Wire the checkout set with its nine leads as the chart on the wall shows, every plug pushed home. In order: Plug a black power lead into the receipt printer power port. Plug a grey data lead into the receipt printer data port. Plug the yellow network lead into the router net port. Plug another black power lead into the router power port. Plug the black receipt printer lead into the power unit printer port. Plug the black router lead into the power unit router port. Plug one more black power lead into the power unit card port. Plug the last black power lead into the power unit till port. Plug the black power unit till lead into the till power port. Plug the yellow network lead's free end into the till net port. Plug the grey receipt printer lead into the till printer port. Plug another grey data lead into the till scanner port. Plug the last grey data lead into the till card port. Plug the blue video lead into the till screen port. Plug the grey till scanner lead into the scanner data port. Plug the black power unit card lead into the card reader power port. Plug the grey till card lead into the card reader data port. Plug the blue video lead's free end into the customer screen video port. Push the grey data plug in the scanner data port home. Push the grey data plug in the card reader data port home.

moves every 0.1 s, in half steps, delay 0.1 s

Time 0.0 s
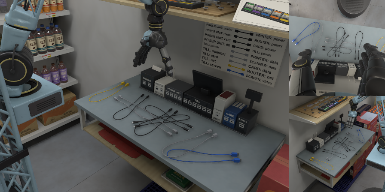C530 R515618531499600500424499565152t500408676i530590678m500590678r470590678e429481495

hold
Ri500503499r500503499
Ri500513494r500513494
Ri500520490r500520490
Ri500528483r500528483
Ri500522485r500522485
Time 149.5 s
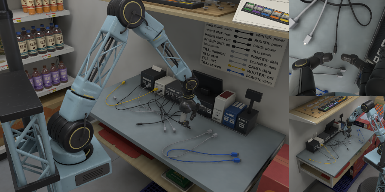C530 R568702538515598515566479573022t500476658i530624657m500521660r470625657e485550499

R493506507
R485512519
R476520528502502500500
R475528530502504500500
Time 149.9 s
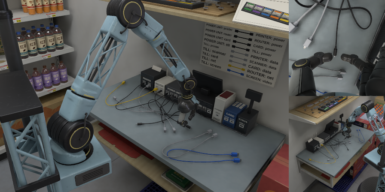C530 R565705541515598515566479572022t500476658i530624657m500521660r470625657e484551501

R483534523500506500500
R494538511500508502500
R504528497502506502500e516514512
R510516488502504500500
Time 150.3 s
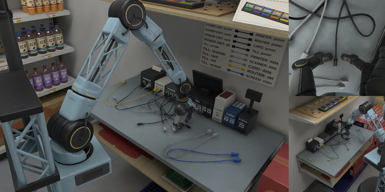C530 R563712544515598515570479569022t500476658i530624657m500521660r470625657e486554505

hold
hold
hold
R503506495t500503501m500496500
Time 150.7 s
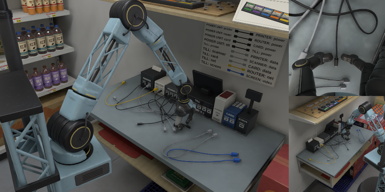C530 R563712543515598514570480568021t500477657i530624657m500521660r470625657e487554506

Rt500504501m500495500
Rt500504501m500494500
Rt500504501m500494500
Rt500504500m500494499
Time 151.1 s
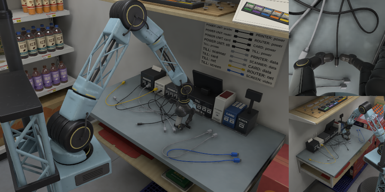C530 R564712543514598514570480568013t500480658i530624657m500516661r470625657e487555506

R500504502t500504500m500494499
R501504504t500504500m500495500
Rt500504500m500495500
Rt500504500
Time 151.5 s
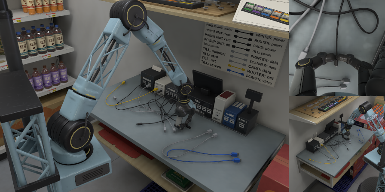C530 R564712543515598514570480568003t500484658i530624657m500510660r470625657e487555506

Rt500504500
Rt500499500
R502498500t500502499i500498502m500495497r500498501
R502488500i500497503r500497503
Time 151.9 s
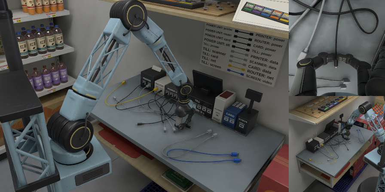C530 R564712543515598514570479568000t500486658i530624657m500508660r470625657e487555506

R500478498i500496504m500494497r500495504
R500470498t500503498i500494505r500493505
R500470500t500504498i500492506m500493496r500495504
R500470502i500492506m500492496r500499501
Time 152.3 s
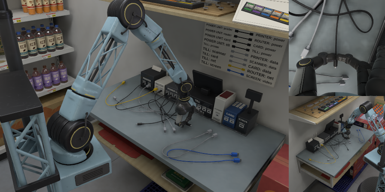C530 R564708543515598515570479568000t500486658i530619662m500507660r470615665e485553504

R500472500t500505497i500492506m500492495r500501499
R500480500t500506497i500492505m500491495r500499500
Ri500492505m500490494r500497502
Ri500492505r500493505
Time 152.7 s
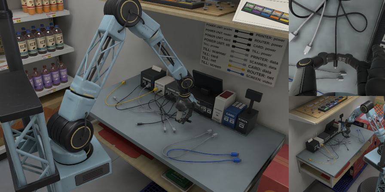C530 R564703543515598515570479568000t500486658i530609669m500507660r470613667e482550503

Rt500507496i500492505m500489493r500492505
Ri500492505
R498490500500498500500t500508495i500494503m500487492r500496502
R497474505502492502500r500495502
